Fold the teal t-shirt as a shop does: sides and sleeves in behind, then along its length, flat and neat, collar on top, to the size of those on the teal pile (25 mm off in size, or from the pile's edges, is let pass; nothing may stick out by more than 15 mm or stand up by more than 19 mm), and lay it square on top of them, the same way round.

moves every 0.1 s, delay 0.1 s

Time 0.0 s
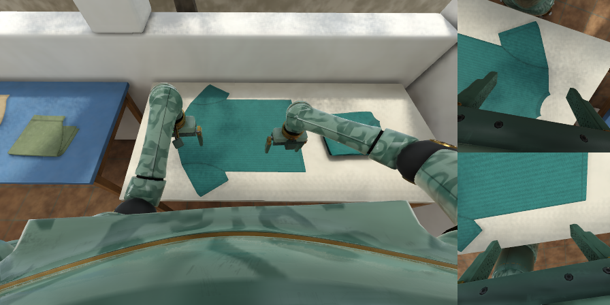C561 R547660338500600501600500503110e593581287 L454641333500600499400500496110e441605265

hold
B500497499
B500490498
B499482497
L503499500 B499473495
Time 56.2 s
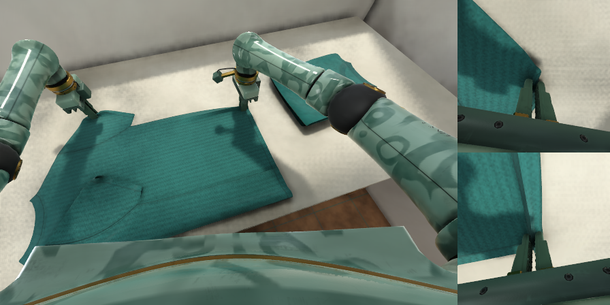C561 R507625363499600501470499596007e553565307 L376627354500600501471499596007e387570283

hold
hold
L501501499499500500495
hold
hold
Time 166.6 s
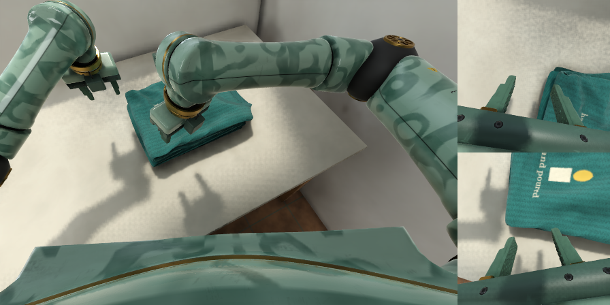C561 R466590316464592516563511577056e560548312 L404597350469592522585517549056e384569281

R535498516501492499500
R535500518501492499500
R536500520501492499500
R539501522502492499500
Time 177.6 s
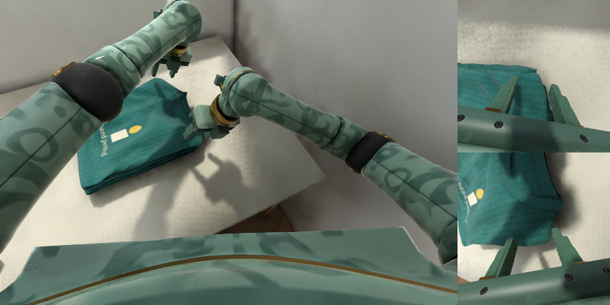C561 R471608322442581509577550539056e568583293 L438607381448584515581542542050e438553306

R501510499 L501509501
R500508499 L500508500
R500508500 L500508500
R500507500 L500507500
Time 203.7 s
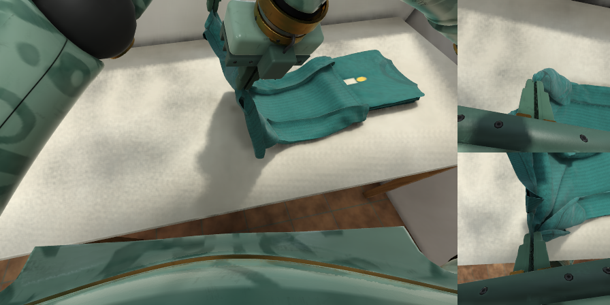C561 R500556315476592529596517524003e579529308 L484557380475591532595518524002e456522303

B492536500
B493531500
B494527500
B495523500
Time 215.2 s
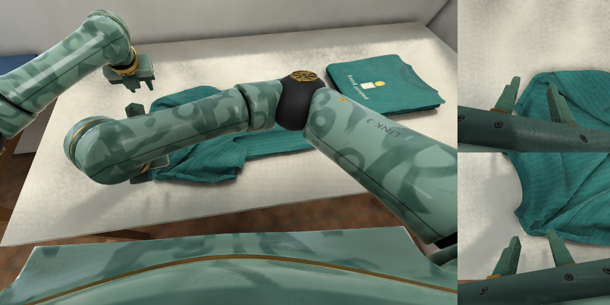C561 R446602298486594532597507524043e523556304 L426604363485592535597507524043e388560289

B514437523
B514437522
B513439521
B512444520
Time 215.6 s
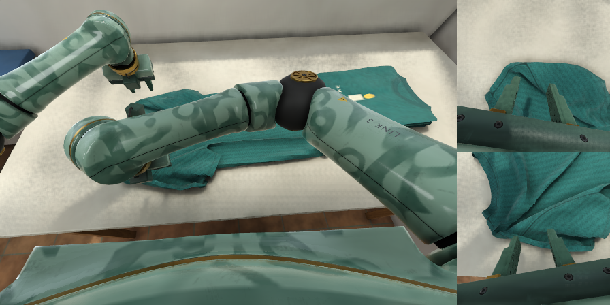C561 R446602297486594532597507524043e522556304 L426604363485592535597507524043e387560289

B511450518
B509457515
B507466512
B505476509
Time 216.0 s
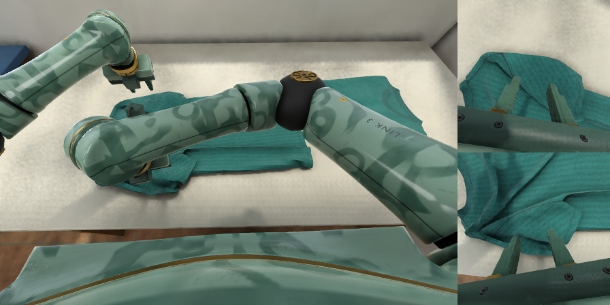C561 R446602297485594532597507524043e522556303 L425604362484592535597507524043e387559289

B503487505
hold
hold
hold
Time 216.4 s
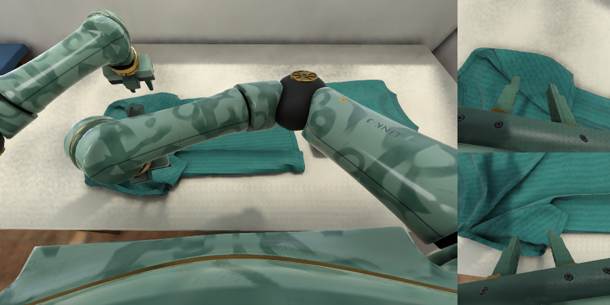C561 R446602297485594532597507524043e522556303 L425604362484592535597507524043e387559289

hold
hold
hold
hold
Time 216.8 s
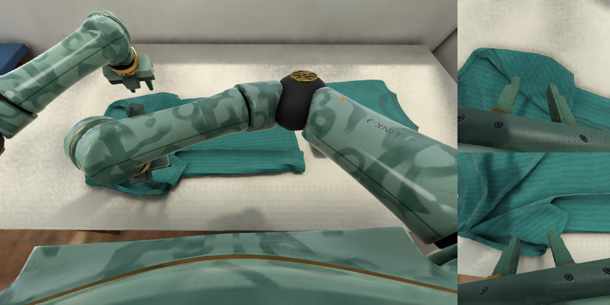C561 R446602297485594532597507524043e522556303 L425604362485592535597507524043e387560289

R503500500499496499500 L500499498500496499500
R507500500498491498500 L500499496500491499503
R513500501498489498500 L500499494500490499500
R519500502499490498497 L501499492500490499500
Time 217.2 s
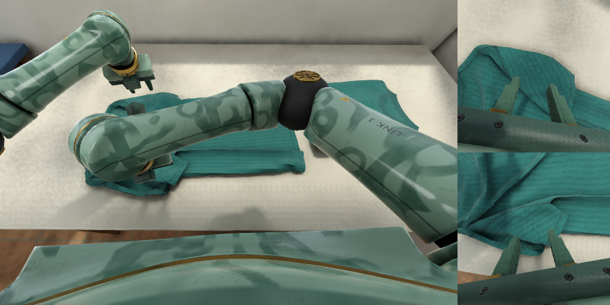C561 R448602298485594530595506530043e524556304 L425604362483593534595506530045e388559289

R525501503498490498497 L501498490500490498500
R529501504498489498500 L501498488500490498500
R532501505498489498500 L501498486499489499500
R535501506498490497500e536507505 L500498485499489499500
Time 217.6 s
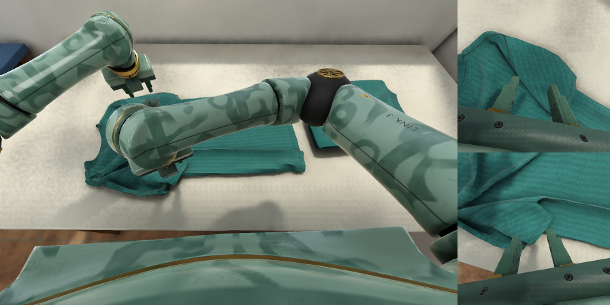C561 R458603299483595525589504546040e536558307 L426603358480593531589504545046e387559289

R538502506498490497500 L500498484499490499500
R538502506498490498497 L501499483499490499500
R539502506498490498500 L502499482500490498500
R539502507498490497500 L502499482500490498500
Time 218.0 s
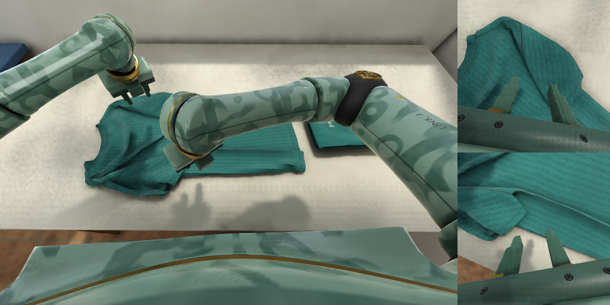C561 R474603301482597519581503559037e553560309 L426602351477594527581503558046e385557288

R537502506498490497500e539504494 L501499482499490499500
R536502506498490497500 L501500483499490499500
R533502505498490497500 L502500482499489498500
R530502505498490498500 L503500480499488498500
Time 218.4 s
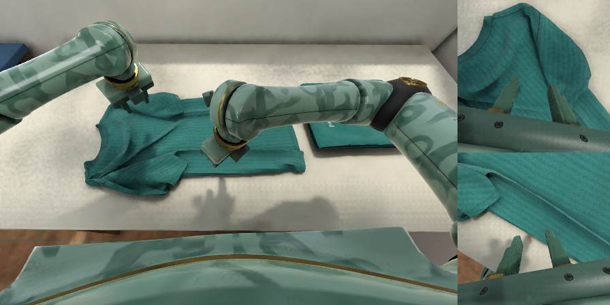C561 R491604304483598514570502571037e571562306 L426602343475594523571501570046e383556287

R528503505498489498500 L504501478500488498500
R526503504498490498500 L506502476500488499500
R526503504498490497500 L507502473499488499500
R527503505499490497500e523501488 L508503472499488498500
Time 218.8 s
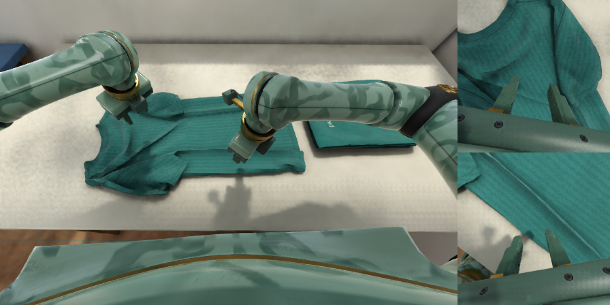C561 R503606306484598508558503581037e584562301 L428603333474595519557500582046e381553286

R528503505499490498500e523502486 L509503471499488498500
R528504505498490498500e522501486 L510504469499488498500
R528505505498490497500 L511504469499488498500
R527505505498490497500 L511504469499488498500
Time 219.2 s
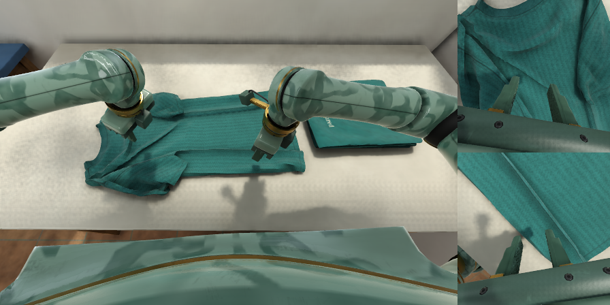C561 R516607309487599503545503589037e594562296 L432604321474596513541499591046e380551286

R527504505498490498500 L511504468499487498500
R526504505498490498500 L512504469499487498500
R525504505499490498500 L512504470499488499500
R524505504499490498500 L511504471499488499500
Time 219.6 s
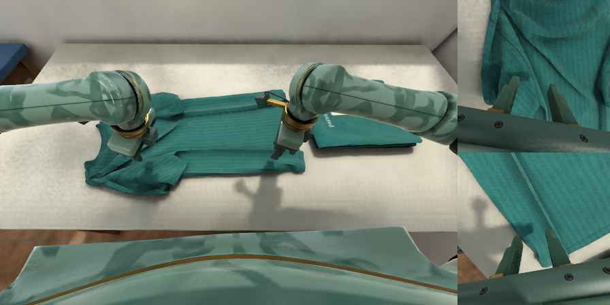C561 R527610311490599499530504595037e602561290 L437606307474596507523499597046e380549287

R523505504498490498500 L510504472499488498500
R521504504498490497500 L510504474499488498500e504503503
R519503503498490497500 L509503477500488498500e505504503
R516503503498490498500 L508503480500488498500
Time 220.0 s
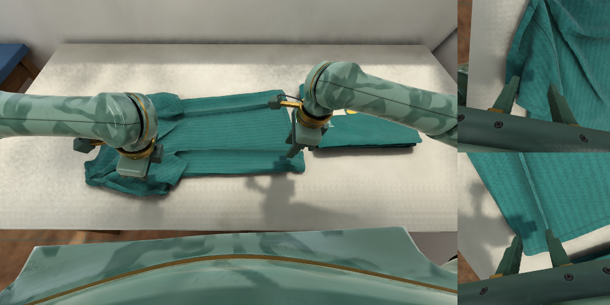C561 R538612313494600495515506599037e607560285 L441608295475597502505499600046e383549289

R514502502499490498500 L507502483499488498500
R511502501499490498500 L506502486499488498500
R507501501498489498500 L504501490499488498500
R505501500498490498500 L503501493500489498500
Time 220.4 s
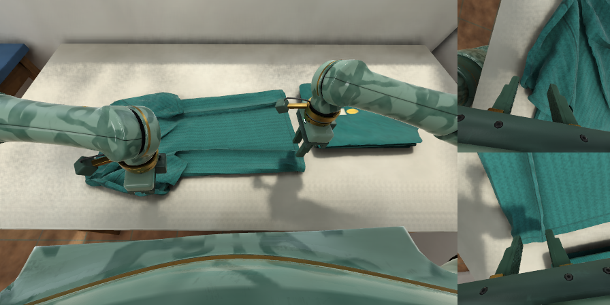C561 R544613314498600492500508600037e609559284 L444609287478597498486499599046e384549290

R502500500 L501500497500493499500
R501499500500498499500
hold
hold
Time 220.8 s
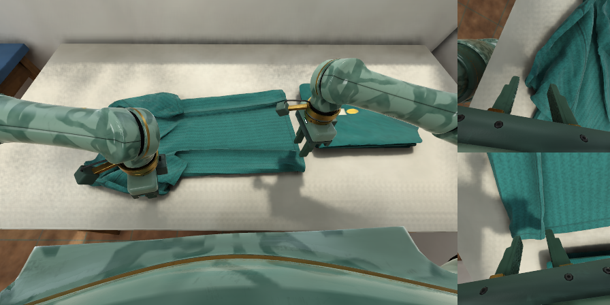C561 R545613314501599490491510599037e608559284 L445610285480598495475500597046e384549290

R498502500501501500500 L500502499500502500500
R497504502501502500497 L500505498500504500500
R496506503501502500500 L500508497500505500500
R495508504501502500500 L500510497500505500497
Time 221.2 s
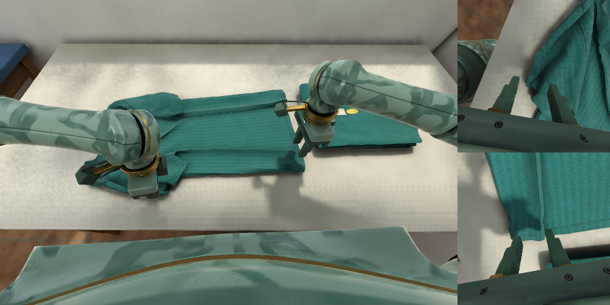C561 R545614314501600490492510599035e608560285 L445611285480598495478500598046e384550290

R495509504501502500500 L500512497500504500500
R495510504501502500500 L500513497500504500500
R496509504502501500500 L500512498500505500500
R497508503502501501500 L500512499500505500500
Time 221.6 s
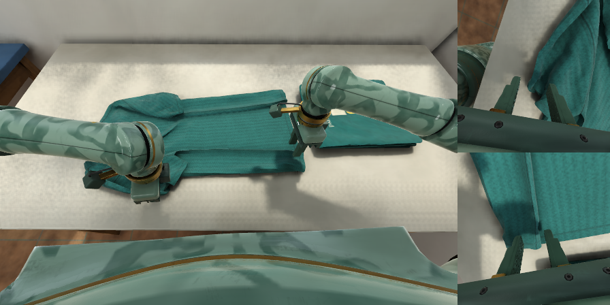C561 R543618316501600492495508600034e605563286 L445616284479598496485500599043e384555289

R498508501 L500512499
R499507500 L500511499e500512495
R500506499 L500510500
R500506499 L500510500
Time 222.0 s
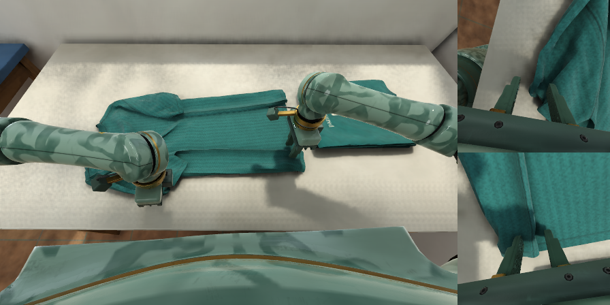C561 R542622317500600493496507600034e605565285 L445621284479598497489500599043e385559287

R500505500 L500508500
R500503500 L500505499
hold
hold
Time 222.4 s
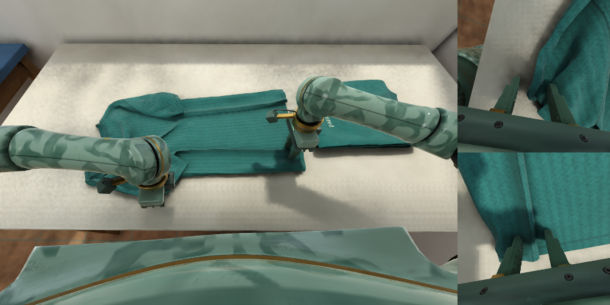C561 R542624317500600493496507600034e604566285 L445625284479598497489500599043e385562286

L500500500
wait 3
R500499499500500500496 L500500500500500500492
R500499498500500500492 L500500502500500500486
R500499498 L500499503
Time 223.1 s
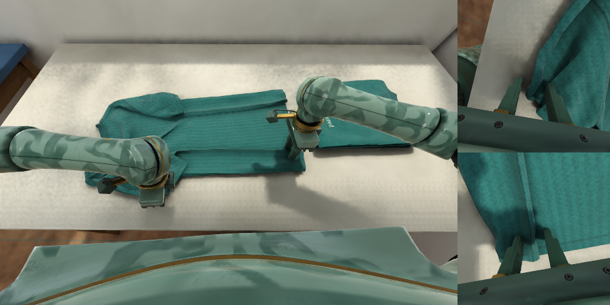C561 R542624317500600493496507600026e604566285 L445625284479598497489500599029e385562286

R500499498500500500495 L500499503500500500494
R500499497 L499499503
R500499497500500500495 L499499503501500500494
R500499496 L500499503
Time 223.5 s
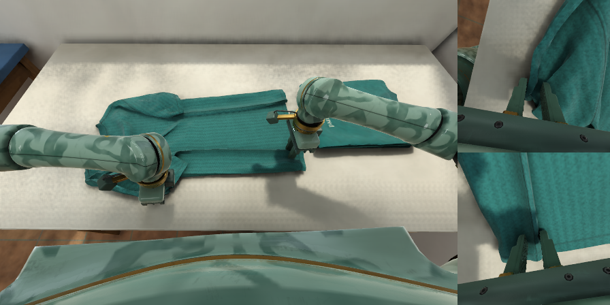C561 R542624316500600493496507600016e605566284 L445625285479598497489500599017e385562286

R500499496500500500496 L500499503500500500495
R500499497 L500499503
R500499498500500500496 L499500503500500500496
R500499497 L499500503
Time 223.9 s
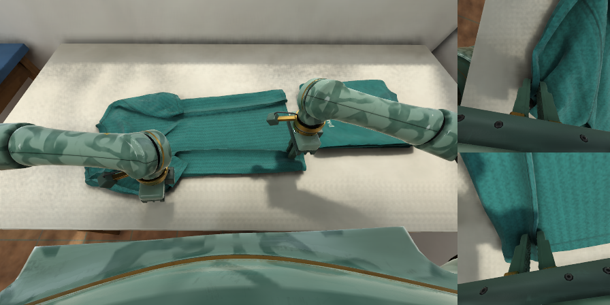C561 R542623315500600493496507600006e605566284 L444624287479598498489500599006e384561286

R500500496 L500500502
hold
hold
R501499500500500500495 L500499500500500500495
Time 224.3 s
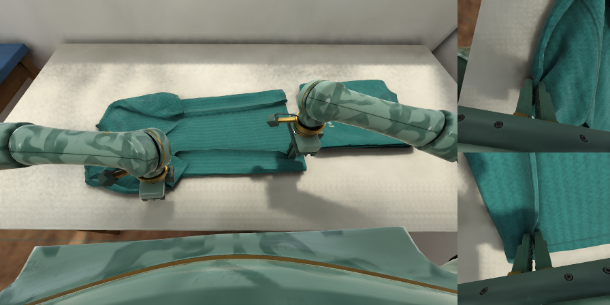C561 R542624314500600493496507600006e606566283 L444625288479598498489500599007e384561286

hold
R500500499 L500500500
hold
L500500500
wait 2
R500499500499500499500 L500498500
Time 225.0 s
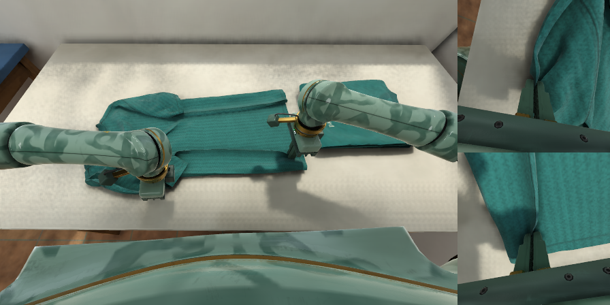C561 R542623314500600493496507600002e606566283 L444625288479598498489500599004e384561286

R500499500498500499500 L499495500499500500500
R500498500498500500500 L498493501
R500498500498500500500 L498490501499500500500
R500497501498500500500 L498488502499500500500
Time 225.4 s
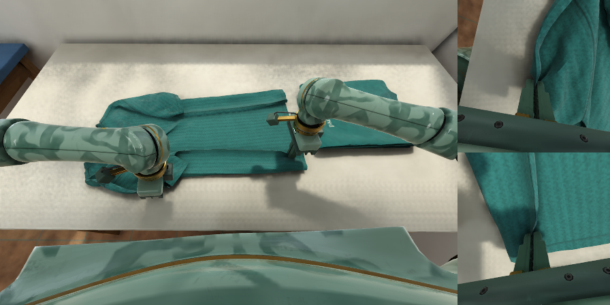C561 R542623314500600491496509599002e605565284 L444622288479598497489501599004e384560286

R500497501498500500500 L497487502498500500500
R500497501498500500500 L496487503
R500498501497500500500 L496487503499500499500
R500498502497500500500 L496487504498499499500
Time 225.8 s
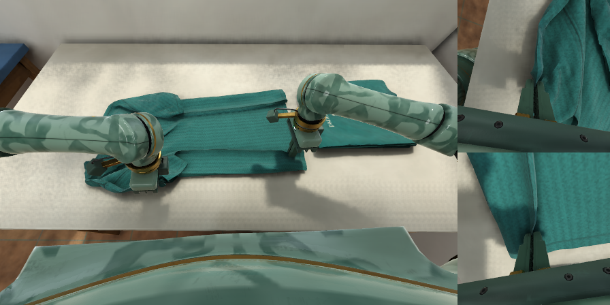C561 R542622314500599487496513599002e605564285 L442617290480598495489503599004e383555287

R500498502497500500500 L495487505497499499500
R500498502497499500500 L494486508497498498500
R500498503497499500500 L494485509497498498500
R499498503497499499500 L492485511497499498500
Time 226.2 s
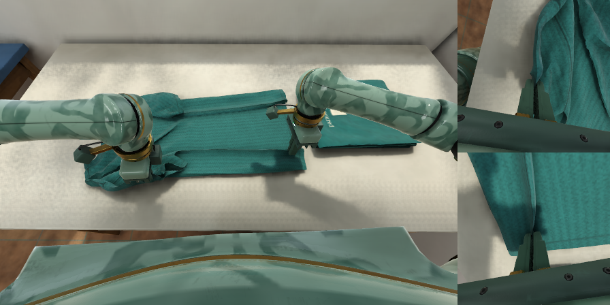C561 R542621316500598482495518598002e603563287 L440610293483598490487508599004e379549285

R499498503497499499500 L491485513497499498500
R500498504497499500500 L491485514498498498500
R500498504497500500500 L490486515498498499500
R499498504497500500500 L490487515497498499500
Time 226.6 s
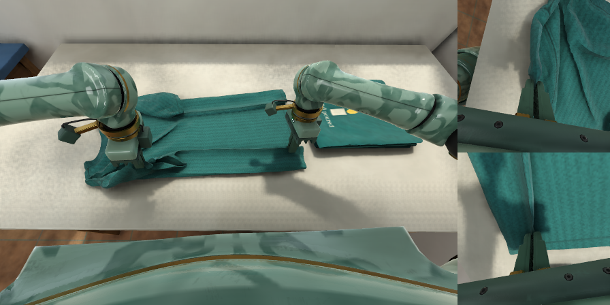C561 R542620317501597478494522597002e602563289 L437604299486598486485512598004e376546284

R499499504498499500500 L490489515497498498500
R500500504497499500500 L491492515498498498500e498500497
R500499504497499500500e494502503 L491495515497499498500
R500499504497500499500 L491499516497499498500
